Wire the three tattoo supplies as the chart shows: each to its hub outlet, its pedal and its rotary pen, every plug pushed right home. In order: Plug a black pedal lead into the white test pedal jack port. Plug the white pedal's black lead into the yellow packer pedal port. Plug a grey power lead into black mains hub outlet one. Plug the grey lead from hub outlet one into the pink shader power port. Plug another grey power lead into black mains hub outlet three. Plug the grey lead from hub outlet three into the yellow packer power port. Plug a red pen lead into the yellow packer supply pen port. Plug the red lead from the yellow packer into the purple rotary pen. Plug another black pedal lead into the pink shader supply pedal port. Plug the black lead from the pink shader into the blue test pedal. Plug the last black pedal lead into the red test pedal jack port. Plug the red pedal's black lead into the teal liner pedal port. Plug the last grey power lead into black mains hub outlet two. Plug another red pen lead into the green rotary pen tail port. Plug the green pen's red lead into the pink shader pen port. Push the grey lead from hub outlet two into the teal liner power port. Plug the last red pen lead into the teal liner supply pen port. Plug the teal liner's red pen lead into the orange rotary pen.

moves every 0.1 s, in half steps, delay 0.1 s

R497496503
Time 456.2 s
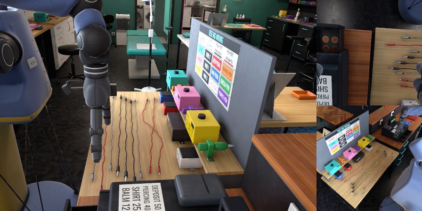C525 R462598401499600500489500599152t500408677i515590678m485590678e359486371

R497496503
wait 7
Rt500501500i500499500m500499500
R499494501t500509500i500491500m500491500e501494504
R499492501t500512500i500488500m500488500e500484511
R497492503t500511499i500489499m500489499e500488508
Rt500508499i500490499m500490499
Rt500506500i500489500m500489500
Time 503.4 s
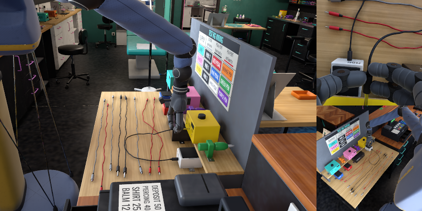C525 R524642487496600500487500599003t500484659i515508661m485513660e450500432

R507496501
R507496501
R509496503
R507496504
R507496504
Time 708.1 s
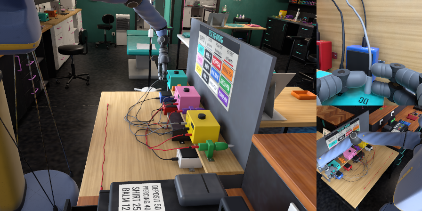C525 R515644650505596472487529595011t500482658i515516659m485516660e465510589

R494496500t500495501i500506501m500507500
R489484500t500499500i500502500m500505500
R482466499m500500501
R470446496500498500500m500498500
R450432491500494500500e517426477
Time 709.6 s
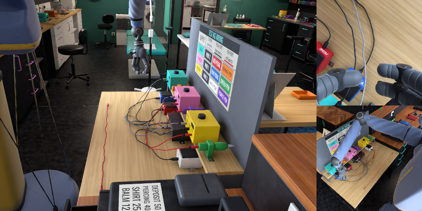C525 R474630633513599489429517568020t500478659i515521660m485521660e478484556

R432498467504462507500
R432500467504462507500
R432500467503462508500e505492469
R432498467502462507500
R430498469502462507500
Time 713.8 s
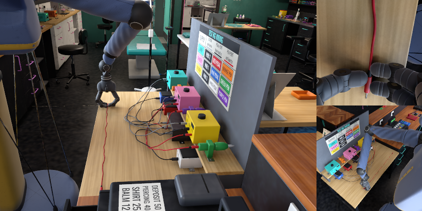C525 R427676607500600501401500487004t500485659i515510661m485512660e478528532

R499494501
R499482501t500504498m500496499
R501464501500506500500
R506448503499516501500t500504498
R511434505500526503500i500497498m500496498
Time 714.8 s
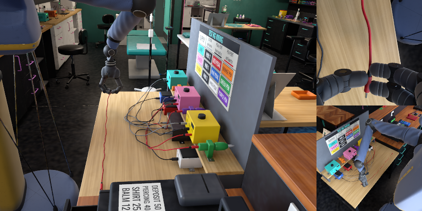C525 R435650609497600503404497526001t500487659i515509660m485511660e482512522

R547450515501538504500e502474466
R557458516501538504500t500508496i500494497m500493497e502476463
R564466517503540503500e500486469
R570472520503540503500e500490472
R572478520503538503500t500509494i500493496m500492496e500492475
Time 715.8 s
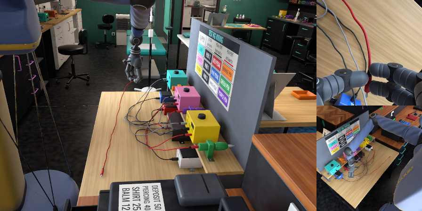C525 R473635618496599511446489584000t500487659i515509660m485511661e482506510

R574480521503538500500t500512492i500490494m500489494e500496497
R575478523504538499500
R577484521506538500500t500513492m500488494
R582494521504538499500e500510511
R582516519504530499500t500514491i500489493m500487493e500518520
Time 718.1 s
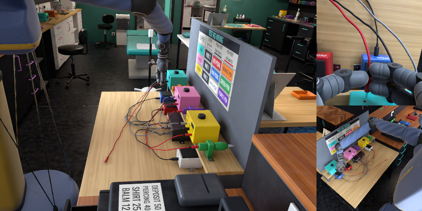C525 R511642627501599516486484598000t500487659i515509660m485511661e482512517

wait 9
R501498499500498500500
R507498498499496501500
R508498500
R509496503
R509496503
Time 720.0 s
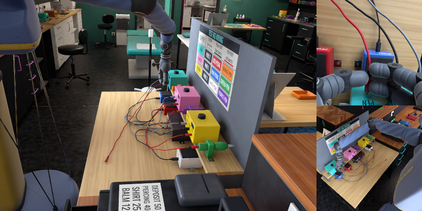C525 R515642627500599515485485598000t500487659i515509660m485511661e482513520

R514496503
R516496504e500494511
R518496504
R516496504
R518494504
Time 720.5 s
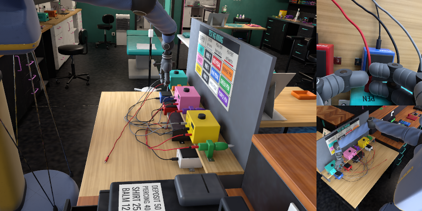C525 R517642627499599515485485598000t500487659i515509660m485511660e482512521

R499498501500500500500
R499496501
hold
hold
hold
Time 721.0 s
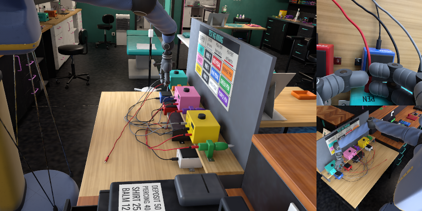C525 R517642627499599515485485598000t500487659i515509660m485511661e482512521

hold
R499494501500500497500
R497494500t500511492i500492494m500490494
R496494501t500502497i500501497m500499497
Rt500493500i500510499m500508499
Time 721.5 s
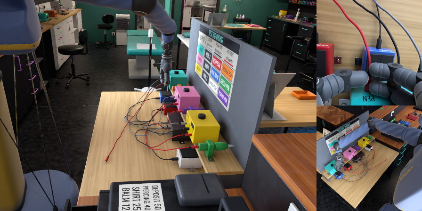C525 R517642627501599515484485598001t500487659i515509660m485511660e482512520

R493494502t500490501i500511500m500510500
R492490500t500491501i500510502m500510501
R487476499t500496500i500505501m500504501
R479458496m500501500
R463446484499506501500
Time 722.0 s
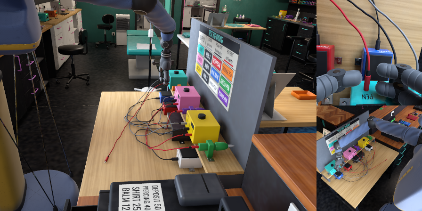C525 R514636626501599515485485598020t500478659i515521660m485521660e482509518

R449446464499512501500e499474449
R447464434499522501500e495486425
R452484406497530500500e490496410
R454500395497534503500
R457500397497536503500
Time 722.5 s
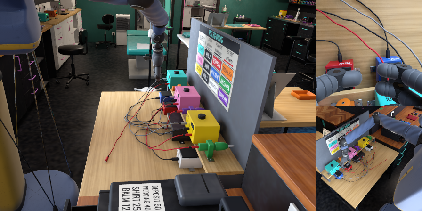C525 R501630605504599513509486599020t500478659i515521660m485521660e480505496

R457500397497536503500
R455498397496536501500e475502408
R455498397497536503500e472498414
R456498399497536503500
R456500396496536504500
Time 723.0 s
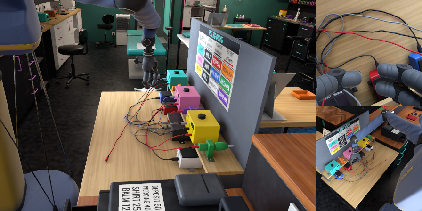C525 R492630579507599510539488591020t500478659i515521660m485521660e473506471

R456500396496536504500
R457498397497536503500
R456498399497534503500e452498412
R456498399497534503500e451492419
R456498399497536503500
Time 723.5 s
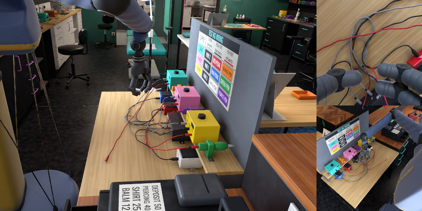C525 R481630551507600506567491574020t500478659i515521660m485521660e460505447

R457498397499536504500
R457498397499536504500
R457498397497536503500
R459498399497534503500e427490421
R456498399499534504500e420490422
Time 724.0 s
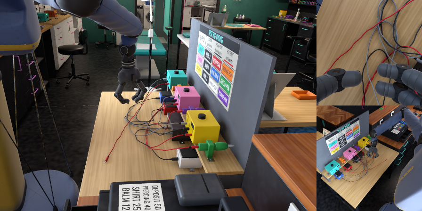C525 R469630520506600502589494545020t500478659i515521660m485521660e442504423

R456498399499536504500e414490422
R456500396499536504500e408492425
R459500399499536504500e406492428
R459510402499534504500e407490432
R459522404500534503500
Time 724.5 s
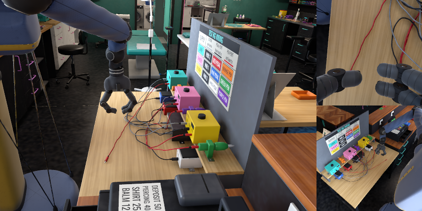C525 R459631495503600500599497516020t500478659i515521660m485521660e418502404

R465540416500532503500
R468558427500528503500
R475572442499522501500
R479578455500518500500
R484566468500514500500
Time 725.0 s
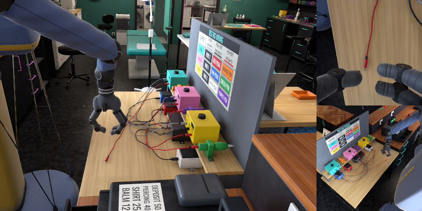C525 R452648476500600500600500492020t500478659i515521660m485521660e406503397

R488546478500508500500
R493522490500504500500
hold
hold
hold
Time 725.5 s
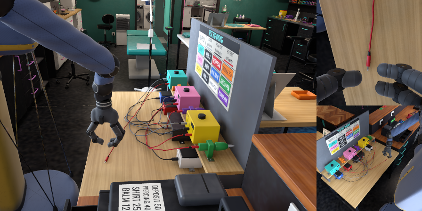C525 R450655473500600500599500488020t500478659i515521660m485521660e406504397

hold
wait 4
R499512504t500502499i500499499m500499499
R499532507t500504499i500497499m500497499
R499552513500502500500t500502500i500499500m500499500
R500564514t500503499i500498499m500498499e541520523
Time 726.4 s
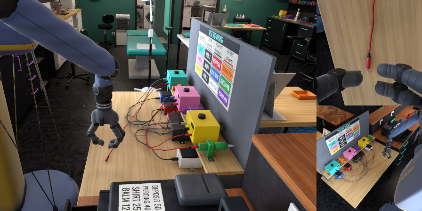C525 R450660474500600500599500488016t500480658i515519660m485519659e410507399

R502564513501502499500t500505498i500496499m500496499
R500552508t500499500i500499500m500499500
R494538503m500501501
R496524501
R497510503t500499501i500501501
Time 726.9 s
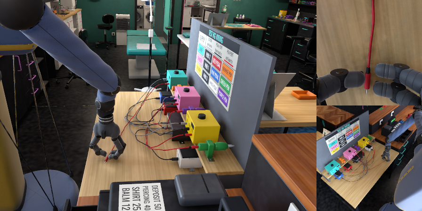C525 R451675476500600500599500487015t500480658i515518659m485518660e417512404

hold
hold
R497498500
hold
hold
R497496500
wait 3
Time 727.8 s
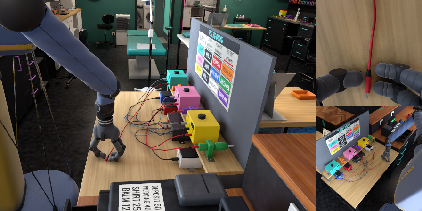C525 R451676476500600500599500487016t500480659i515518660m485518660e417512404

Rt500505500i500495500m500495500
hold
Rt500505500i500495500m500495500
Rt500504500i500495500m500495500
Rt500503500i500495500m500495500
Rt500499500i500495500m500499500
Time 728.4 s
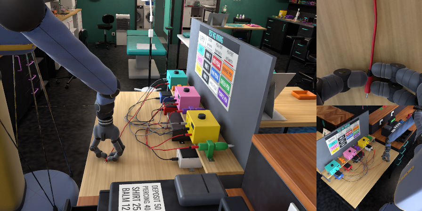C525 R451676476500600500599500487003t500486659i515511660m485512660e417512404

Rt500499500i500499500
R497498500t500503498i500497498m500497498
R497492500
R499482501
R500464508500496500500
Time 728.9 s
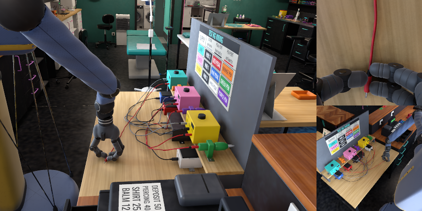C525 R451673476500600500599500487001t500486658i515510660m485511660e417511404

R505444521500486500500t500504498m500497499
R509424534499476499500i500497498
R515410545497466500500m500496498
R519408552499462501500t500505497i500496498e517478508
R522416560499462501500
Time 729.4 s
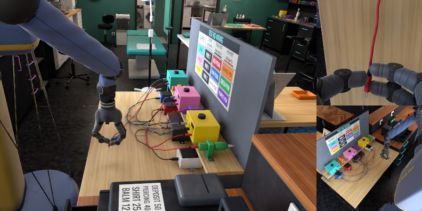C525 R454655485501600501599499510001t500486658i515510660m485511660e416506403

R527428570497460500500t500506497m500495498
R530442579497460500500
R532456587499460501500t500507496i500495497m500494497
R535470596499460501500
R537480600497462500500t500508495i500494496m500493496e589502575
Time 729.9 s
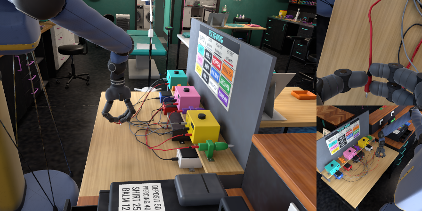C525 R463641506500600500589500546001t500487659i515510660m485511660e432506415

R538482604499462499500
R537482603499462499500
R536484601500462500500t500509495i500493496m500491496
R538484601500460500500e569500584
R538484601499460499500t500510494i500492496e568494588
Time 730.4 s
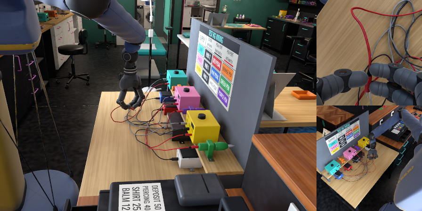C525 R474638533501600500567500574001t500487659i515509660m485511660e454506438

R537482603500462497500e562492591
R537482603500462497500t500512493i500491495m500490495e555494587
R538482601500462500500
R538482601500462500500t500513492i500490494m500489494
R538482601500462497500
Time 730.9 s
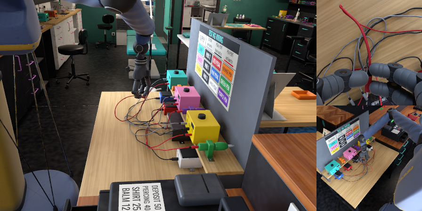C525 R484634561501600500536500593001t500487659i515509660m485511660e470504463

R538484601500460497500t500513492i500489494m500488494
R537484603500460497500e535492596
R537484603500462497500t500514491i500489493m500487493e533486598
R540486600501464499500
R544490595501464499500
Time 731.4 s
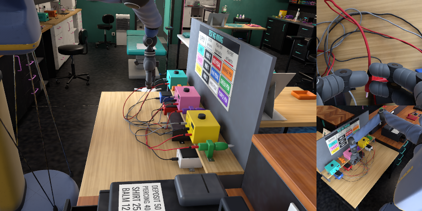C525 R496631588502600500501500600000t500487659i515509661m485511661e479502490

R552508576500470497500
R562534549500484497500
R561542523501494499500e506526548
R555532509e503518531
R537516502
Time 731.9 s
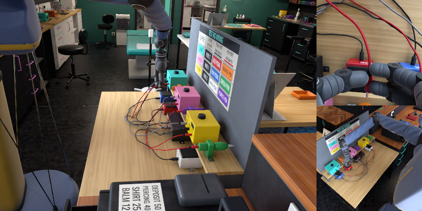C525 R512639600502600501486500599000t500487659i515509661m485511661e481505506

hold
hold
R496496501
hold
R499498501
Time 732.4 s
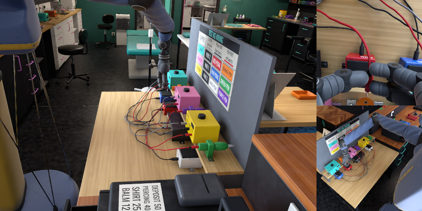C525 R513639600503600501486499599000t500487659i515509661m485511661e481506506

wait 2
R500496500
R503496500499502501500
R504498501
R506498503
R507498501
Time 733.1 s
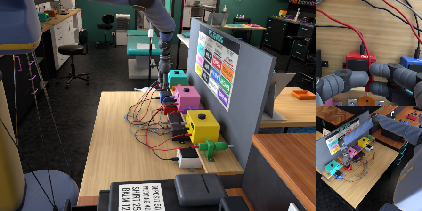C525 R515639600502600501487500599000t500487659i515509661m485511661e482506507

R509496503
R509496503
R509496503
R509498503
R511496503
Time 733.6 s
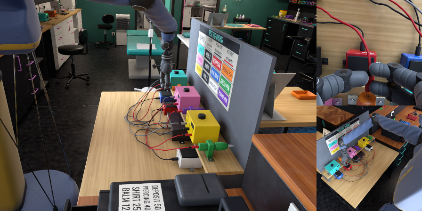C525 R517639601502600501487500599000t500487659i515509660m485511661e482506508

R513496501
R513496501
R513496501
R516496501
R517496503
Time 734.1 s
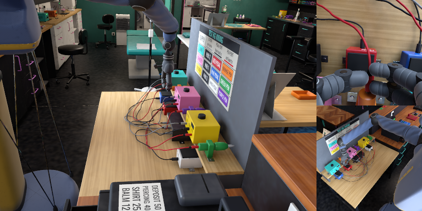C525 R519639601502600500487500599000t500487659i515509660m485511661e482506509

R517496503
R517494503499502499500
R520494503
R497496500500500500500
hold
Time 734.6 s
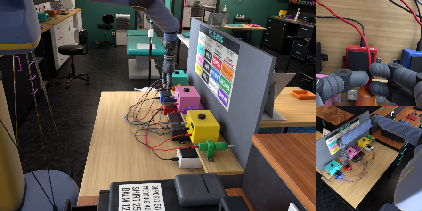C525 R520639601502600500487500599000t500487659i515509661m485511661e482507510

hold
hold
hold
hold
hold
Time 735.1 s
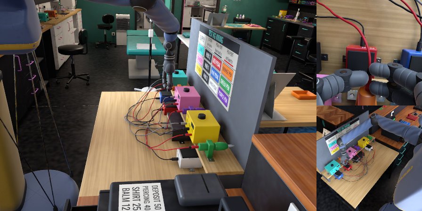C525 R520639601502600500487500599000t500487659i515509661m485511661e482507509

R496494499t500512492i500491494m500490494
R494494500t500500496i500503497m500501497
Rt500487500i500517500m500510499
R492494500t500483502i500516500m500517500
Rt500482503i500517501m500518501
